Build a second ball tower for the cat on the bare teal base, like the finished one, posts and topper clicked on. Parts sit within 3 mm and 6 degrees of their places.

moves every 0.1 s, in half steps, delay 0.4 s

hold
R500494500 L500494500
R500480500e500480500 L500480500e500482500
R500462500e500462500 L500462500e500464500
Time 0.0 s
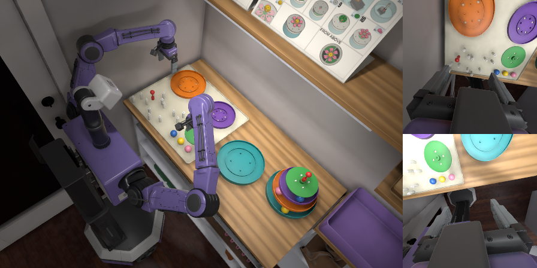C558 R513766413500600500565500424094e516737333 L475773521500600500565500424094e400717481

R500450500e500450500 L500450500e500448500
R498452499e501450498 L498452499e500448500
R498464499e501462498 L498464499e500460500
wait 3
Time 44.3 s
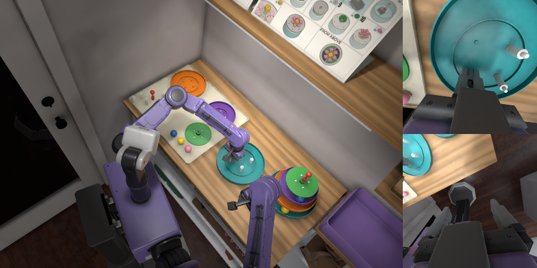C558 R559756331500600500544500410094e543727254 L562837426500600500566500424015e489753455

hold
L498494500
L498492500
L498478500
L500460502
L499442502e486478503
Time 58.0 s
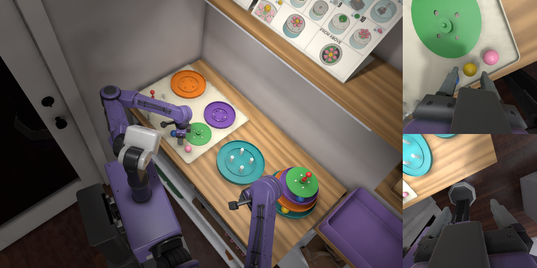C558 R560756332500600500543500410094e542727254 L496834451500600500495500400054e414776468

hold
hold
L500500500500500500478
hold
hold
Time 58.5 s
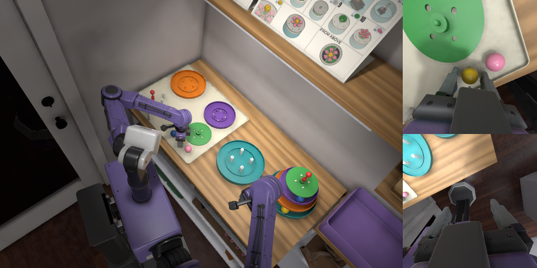C558 R560756332500600500543500410094e542727254 L496841451500600500495500400054e414776468

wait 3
L500492500
L500480500
L500462500
L505446497
L519438485500494500500
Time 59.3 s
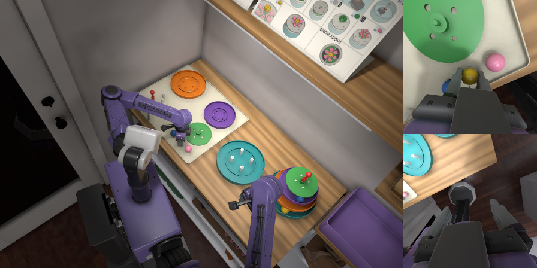C558 R560756332500600500543500410094e542727254 L496841451500600500495500400036e414776468

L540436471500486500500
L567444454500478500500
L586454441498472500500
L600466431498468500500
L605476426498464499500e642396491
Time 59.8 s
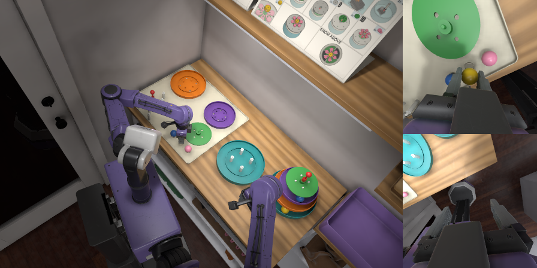C558 R559756332500600500543500410094e542727254 L498831450500600500497500400036e415775468

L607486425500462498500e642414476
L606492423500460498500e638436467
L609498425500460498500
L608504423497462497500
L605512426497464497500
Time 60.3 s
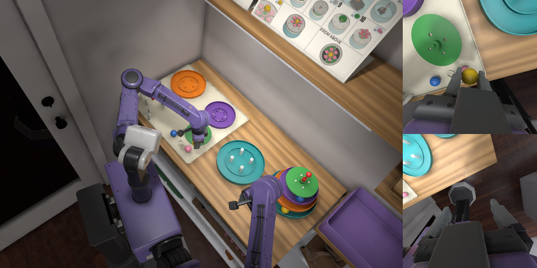C558 R560756332500600500543500410094e542727254 L517822437499600501519501402037e440751471

L596518432499468496500e607492444
L584522441500474498500e592504448
L571526453500480498500e575512456
L553530464500484498500e557514465
L537532476500490498500
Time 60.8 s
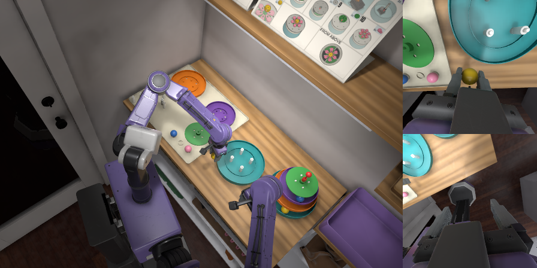C558 R560756332500600500543500410094e543727254 L540823420499600500547501412036e470739461

L521534486
L511530495500498498500
L502522500
L500510502
hold
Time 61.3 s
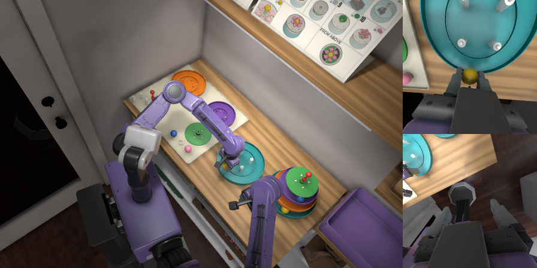C558 R560756332500600500543500410094e542727254 L554830411500600500558500419036e488741451

hold
L500512502
L499522502
L499530502
L499528502500500500510
L500520500
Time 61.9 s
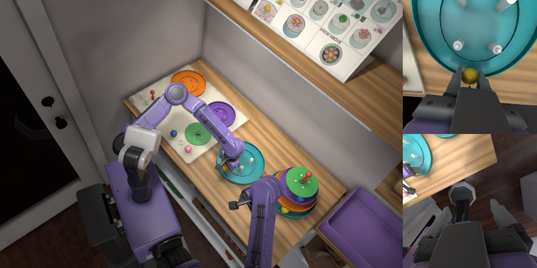C558 R560756332500600500543500410094e543727254 L554832411500600500558500419036e489742450

hold
hold
hold
hold
L500478500e491496506
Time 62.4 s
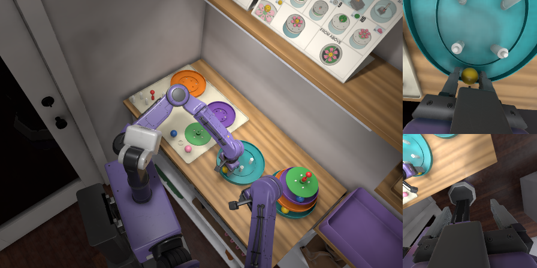C558 R560756332500600500543500410094e542727254 L554838411500600500558500419046e490744450

L500458502
L499442502
L496442509
L487448530500502500500
L478456557500504500500e451490533
L465466589500506500500e432500548
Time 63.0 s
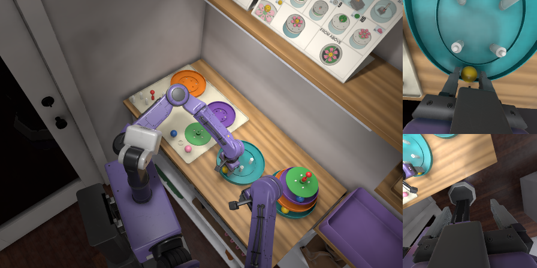C558 R560756332500600500543500410094e543727254 L554835411500600500558500419046e489744451

L458474612500508500477e419508556
L453482623500510500500e415514555
L452486626500510502500e416522550
L452492626500512502500e416526544
L452494628500512502500e419530539
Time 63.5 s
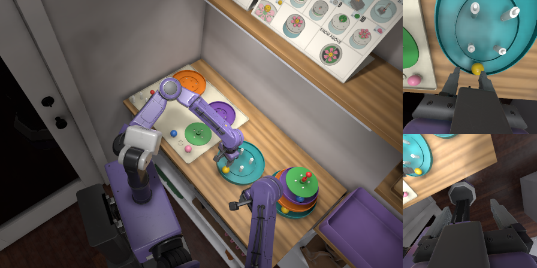C558 R560756332500600500543500410094e543727254 L551824419500600500557500418046e480740456

L450498628500512502500e424530532
L450500628502512501500e428532527
L450504628502514501500e435534521
L450506628502514501500e440534517
L452506628500514502500e450532513
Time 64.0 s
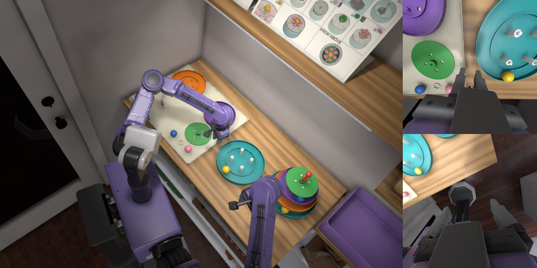C558 R560756332500600500543500410094e542727254 L540821447500600499550499413023e461744467

L452508628500512500500
L452510628500512500500
L450512628502512500500
L452514626502512501500
L452518626502512501500
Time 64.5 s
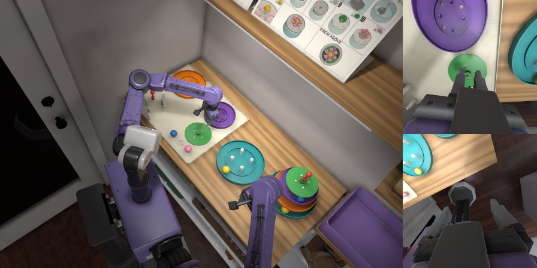C558 R560756332500600500543500410094e542727254 L530821475500600500541500409023e447752471

L453522623502510501500e507518504
L456526617502510500500e509522504
L462528603502508500500
L468528587502506500500
L478530566502504500500
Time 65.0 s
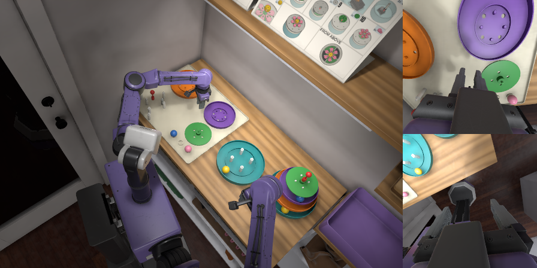C558 R560756332500600500543500410094e542727254 L519824503500600499532499405023e442757473

L485530545
L492532527
L497530513
L501522504
L500510500
